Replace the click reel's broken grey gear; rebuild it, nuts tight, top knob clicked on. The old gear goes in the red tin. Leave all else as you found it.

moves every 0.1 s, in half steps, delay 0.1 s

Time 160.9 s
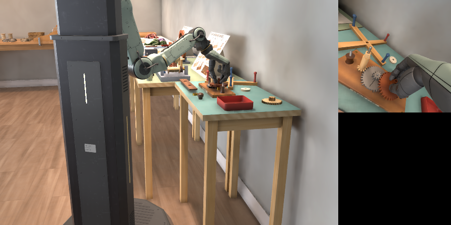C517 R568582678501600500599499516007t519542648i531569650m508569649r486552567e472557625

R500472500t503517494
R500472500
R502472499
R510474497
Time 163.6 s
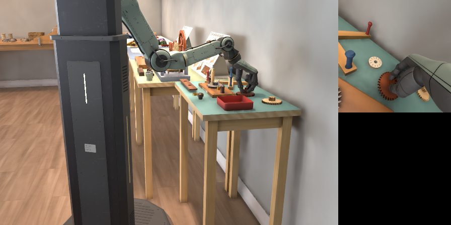C517 R601594667500600500599500516011t519540649i532571650m508570649r486552567e492550626

Rt500499500m500501500
Rt500497500i500503500m500503500
Rt500493500i500508499m500508500r500498504
Rt500491500i499511499m500512500r500498506
Rt500494500i499507500m500508501r500499506
R500498500t501500500i499500500m500501500r500499507
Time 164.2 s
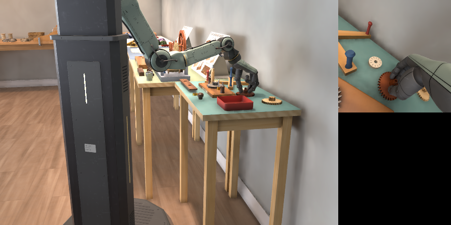C517 R601594667500600500599500516024t519534649i531578650m508577649r487550570e492550626

R500488500t500499500i500501500m500501500r500499506
R500474500t500495500i500505500m501505500r500498505
R493460504t500493500i500507500m501507500
R483450513500502500500
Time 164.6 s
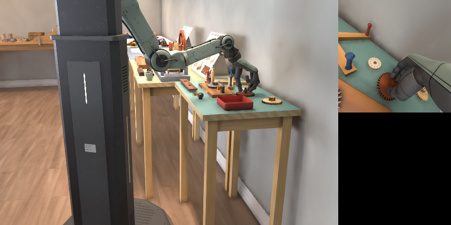C517 R601590667500600500599500516035t519530649i531583650m508583650r487549579e493549627

R462456528m500502500r500500501
R440468544500502500500
R430478552501504502500
R430482552499504502500
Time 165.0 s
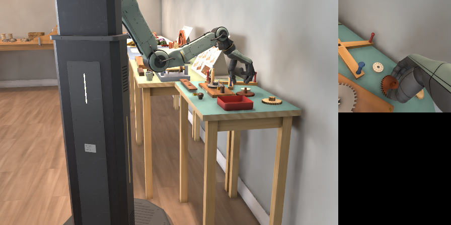C517 R591581674501600500599499514041t519526649i531586650m508587650r487548580e487552629

R440486544498504501500
R454490536
R458498533501502502500
R452506535
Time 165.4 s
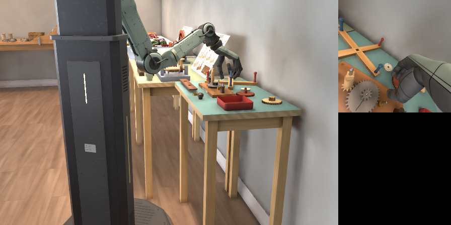C517 R580579682501600499599499512041t519526649i531586650m508587650r487548580e482553631

R447512538501502502500
R447518540
R459524531500502500500
R479530514
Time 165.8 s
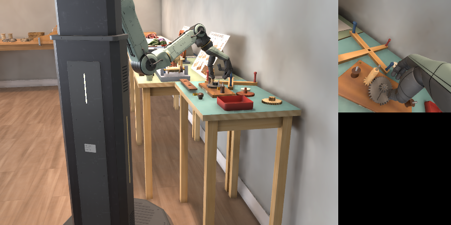C517 R568581691500600500600500510041t519526649i531586650m508587650r487548580e476555632

R493530504
R501526502
R500520500
hold
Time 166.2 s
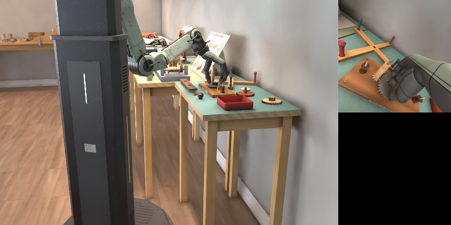C517 R566587693500600500600500509041t519526649i531586650m508587650r487548580e474556632

hold
Rt500501500
Rt500504500i500497500m500497500
Rt500505500i500496500m500495500
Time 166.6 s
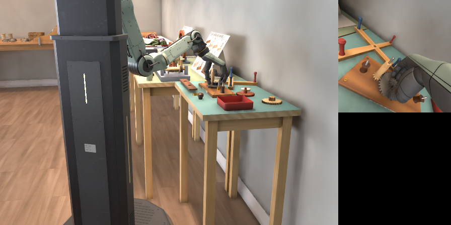C517 R566588692500600500600500509040t519527649i531586650m508586650r487548580e473556631

Ri500496500
Rt500504500i500496500m500495500
Rt500503500i500496500m500495500
Rt500504500i500496500m500495500
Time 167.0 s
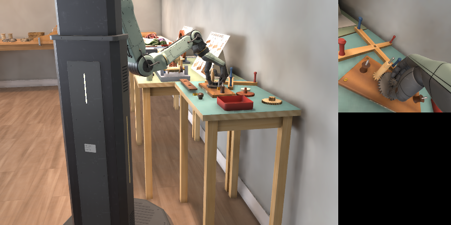C517 R566588692500600500600500509028t520532649i531580650m508579650r487548580e473556631

Rt500504500i500496500m500495500
Rt500504500i500496500m499500500
Rt500501500i500501500m500501500
Rt500506498i499498499m500496498r500500499
Rt501511497i499495499m500493498r500500496
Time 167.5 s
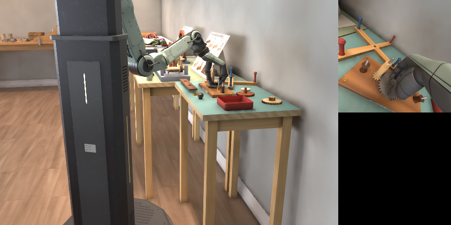C517 R566588692500600500600500509024t520535649i531578650m508578650r487548580e473556631

Rt501510497
Rt501511497i499493498r500500496
Ri499494498r500500497
Rt501511497i499493498m500494498r500500497
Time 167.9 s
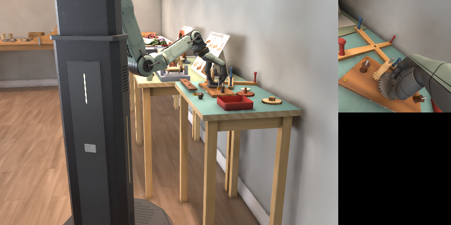C517 R566588692500600500600500509020t520537648i531577650m508576650r487548575e473556631

Rr500501497
Rr500501497
R500494500
R500488500r500501497
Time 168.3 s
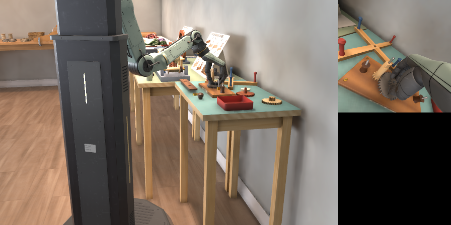C517 R566588692500600500600500509020t520537648i531576650m508575649r487549572e473556631

R500480500
R500474500
R500470500r500501498
R500466500
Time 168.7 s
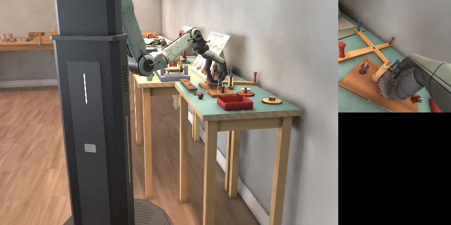C517 R566584692501600500600499509020t520537648i531576650m508575650r487550569e474555632

R501460498
R502456491
R502462470
R507474446
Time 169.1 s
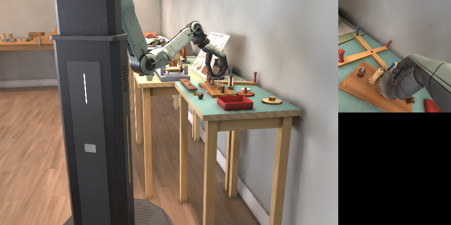C517 R566575691501600500600499509020t520537648i531576650m508575650r486551567e476555633

R511486422501498502500
R512494405t500511497r500501500
R514496396498498501500t500513497i499493498m500493498
R513498394498496501500t501515496i499492498m500492497
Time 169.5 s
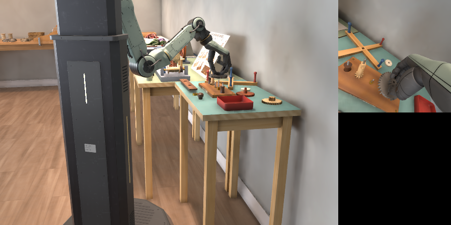C517 R568572673500600500599500511020t520537648i531576650m508575650r486552567e474557624

R514502396t501517495i499491498
R513504394500498500500
R513510394m500491497
R514520396498498501500i498492497
